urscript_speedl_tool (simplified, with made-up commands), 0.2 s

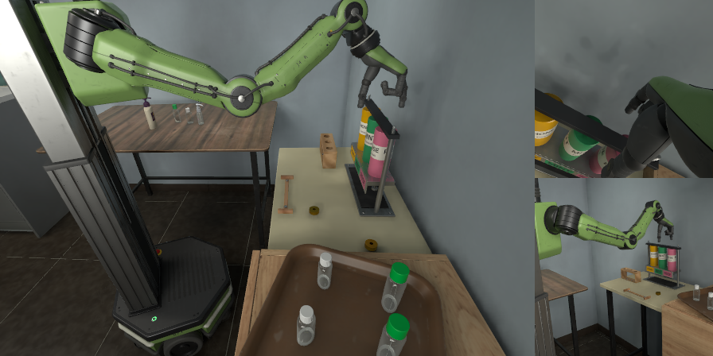R 277 225 669, 0 100 -1, 99 0 -16, 57, tips 15 -3 125, 15 95 125, 6 44 74, -10 40 66. Base. Camera 1292, -3 55 84, 100 6 0

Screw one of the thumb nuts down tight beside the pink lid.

speedl(in_tool([-0.203, -0.035, -0.027, 0.00, 0.00, 0.58]), a=5)
rq_move(145)
set_thumb([0.001, 0.024, 0.000])
set_index([0.000, -0.033, 0.000])
set_middle([0.000, 0.000, 0.000])
set_ring([0.000, 0.000, 0.000])
set_base([0.000, 0.000, 0.00])
